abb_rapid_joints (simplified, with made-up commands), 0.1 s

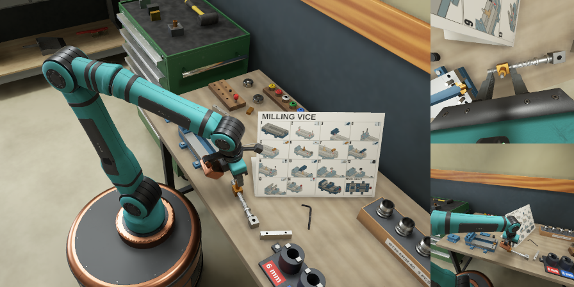R joints 51 -22 126 8 67 137, 333 -294 899, 20 -4 -98, -19 -98 0, 36. Camera -142 -941 1842, 36 62 -70, 87 -50 1
MoveAbsJ [51.4,-21.7,125.9,8.2,67.3,136.9], v10, fine, tool0;
g_MoveTo 35.7;

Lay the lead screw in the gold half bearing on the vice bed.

MoveAbsJ [51.5,-21.4,127.7,8.3,65.2,136.5], v80, fine, tool0;
